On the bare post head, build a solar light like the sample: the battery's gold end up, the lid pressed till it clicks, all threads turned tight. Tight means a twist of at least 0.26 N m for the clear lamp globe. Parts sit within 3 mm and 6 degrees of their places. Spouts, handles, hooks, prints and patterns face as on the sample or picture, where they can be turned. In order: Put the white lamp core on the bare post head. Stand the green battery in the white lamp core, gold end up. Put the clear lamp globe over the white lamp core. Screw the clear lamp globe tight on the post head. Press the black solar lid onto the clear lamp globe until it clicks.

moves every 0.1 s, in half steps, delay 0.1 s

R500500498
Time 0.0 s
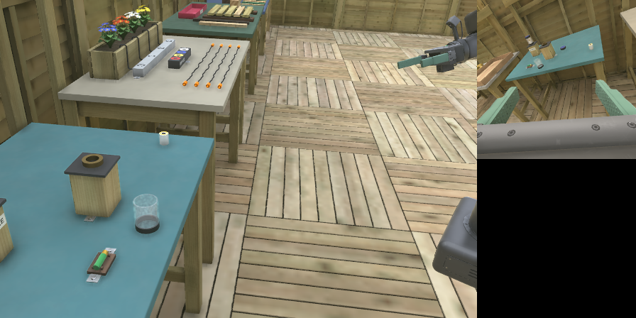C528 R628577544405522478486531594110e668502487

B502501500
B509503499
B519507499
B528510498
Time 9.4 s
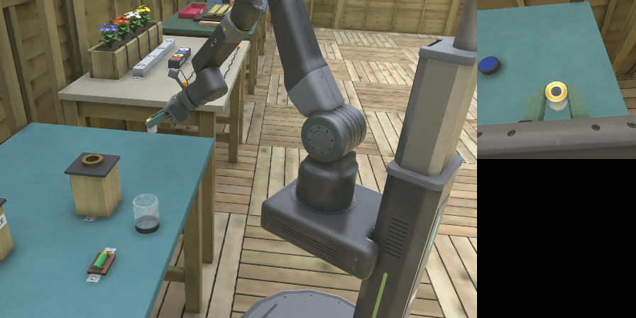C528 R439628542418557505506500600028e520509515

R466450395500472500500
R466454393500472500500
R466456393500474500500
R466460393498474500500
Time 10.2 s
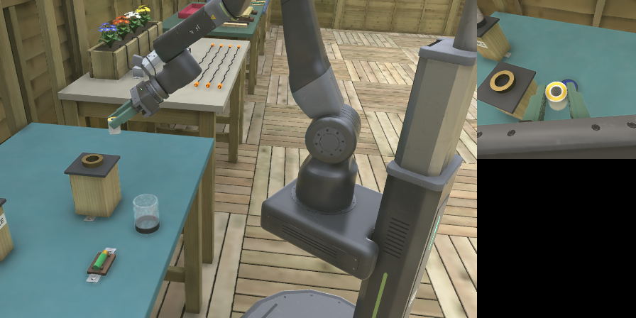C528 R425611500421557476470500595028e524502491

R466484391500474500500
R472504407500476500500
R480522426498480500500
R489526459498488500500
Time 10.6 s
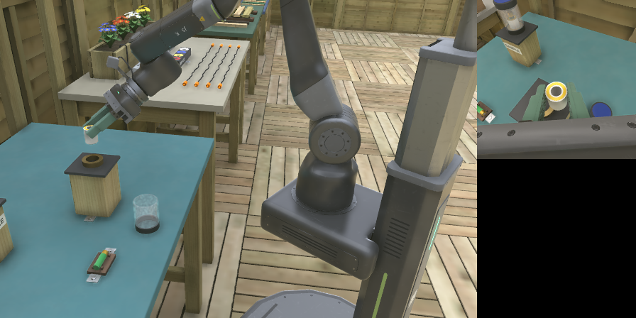C528 R417607475429557460451499587028e520503484

R499522488
R502510502500498502500
hold
R502498502
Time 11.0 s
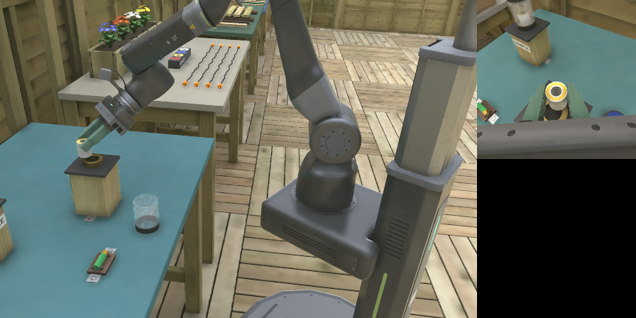C528 R415612469431557456446500584028e514505484

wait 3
R504498502
hold
R504498502
hold
hold
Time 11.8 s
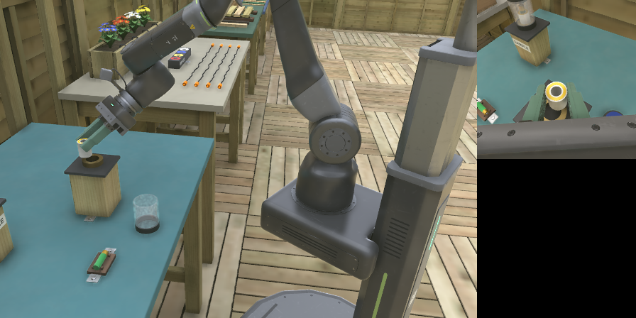C528 R415612470431557456446500584028e514505484

hold
R500500500
R500504500498500498500
R500506500
R502506502
R502508502
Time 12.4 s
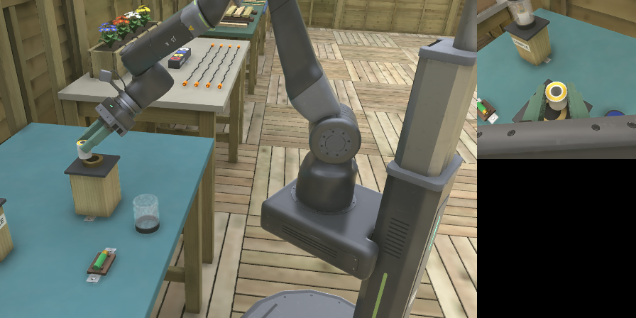C528 R415613470431557455446501584028e513506484

R502510500
R502510500
R502498500
hold
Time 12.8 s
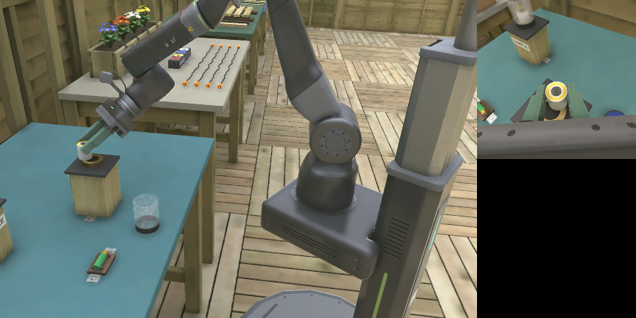C528 R415614470431556455446501584028e512506485

hold
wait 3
R504492500
R504488500
R504490500
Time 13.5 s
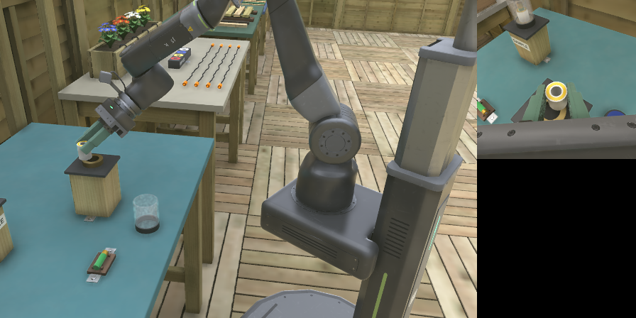C528 R415613470431557455446501584028e513506484

hold
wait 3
R502500502
R502504502
R502506500
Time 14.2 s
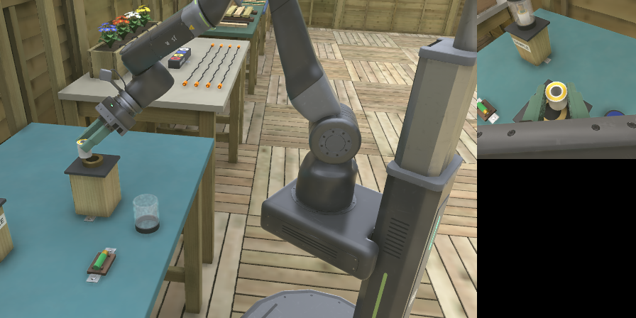C528 R415613470431557455446501584028e514505484

R502508500
R502508500
R502508502
R502498500500500500500
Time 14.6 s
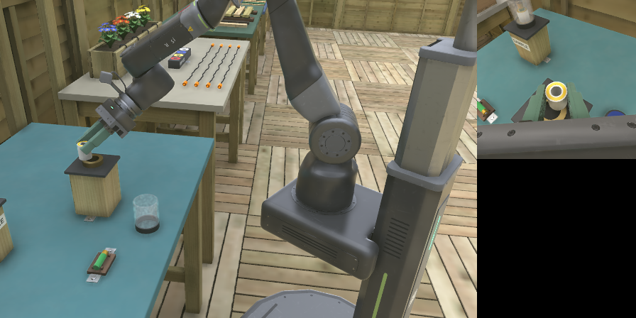C528 R415614470431557455446501584028e513506485

hold
hold
hold
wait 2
R502498502502500500500
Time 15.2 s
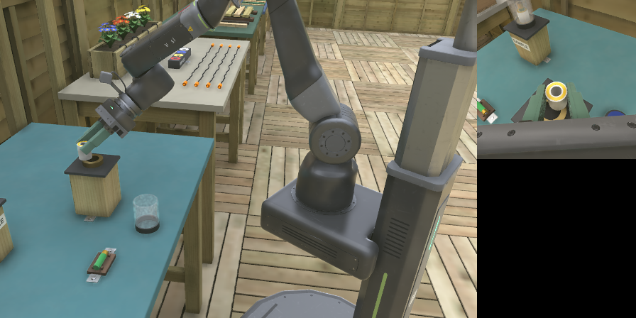C528 R415614470431557455446501584028e513506485

R502500502
R502504500
R502506500
hold
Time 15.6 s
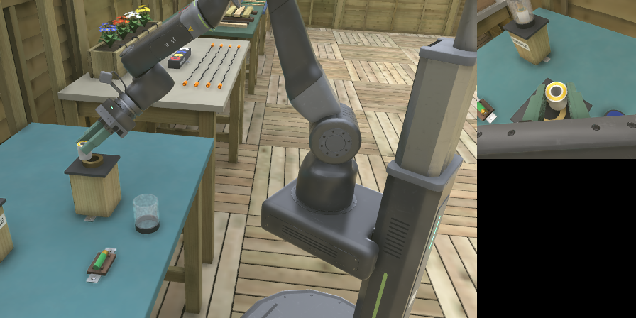C528 R415614470431557455446500584028e513506484

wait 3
R502504500
R502504502
R504504502
R504506500
R504504498
hold
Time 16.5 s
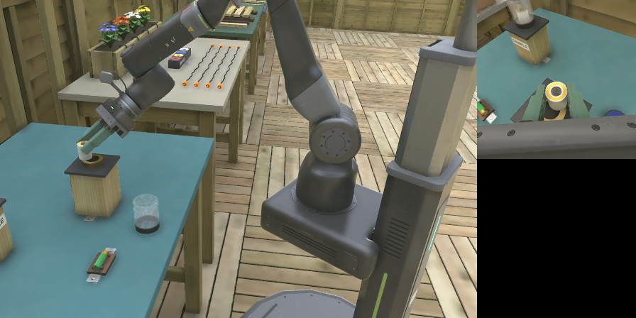C528 R415614470431557455446500584028e513506485

R502506496
R500506498
R498504498
R498506500
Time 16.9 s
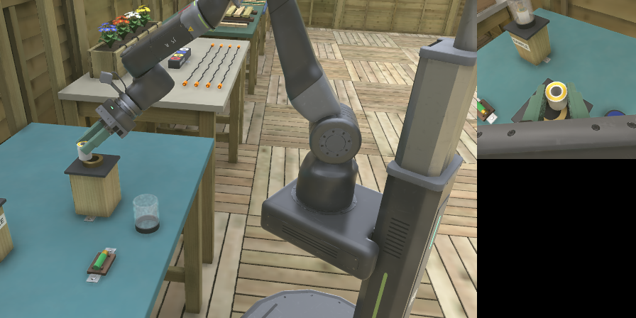C528 R415614470431557455446500584028e513506484

R498506504
hold
R501504506
R502504504
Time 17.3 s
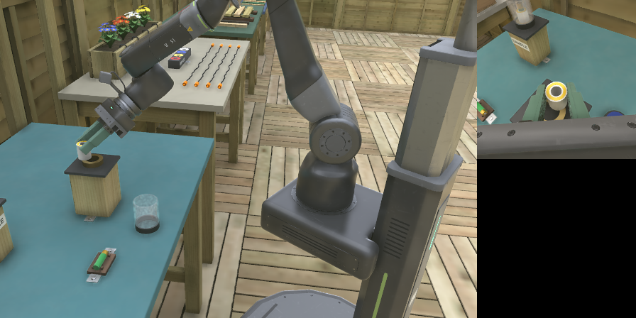C528 R415614470431557455446500584028e512506485

R506504503
hold
R506506501
R506504499
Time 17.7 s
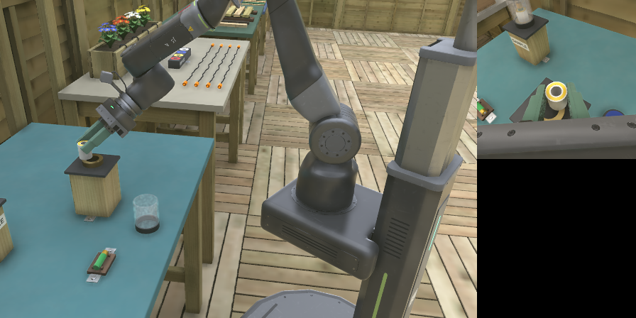C528 R415614471431557455446500584028e513506485

R508506497
R506504495
R505506493
hold
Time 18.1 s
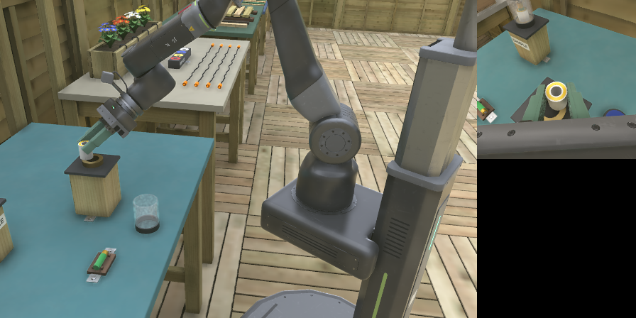C528 R416614470431557455446500584028e513506485

R502504496
R500506496
R499506494
R500506498
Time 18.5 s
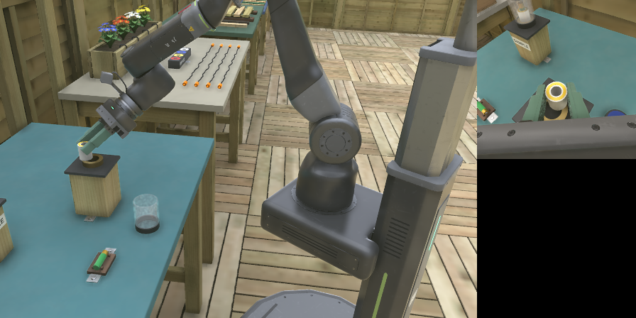C528 R416614470431557455446500584028e513506484

R498506498
R498504500
R496504502
R496506502
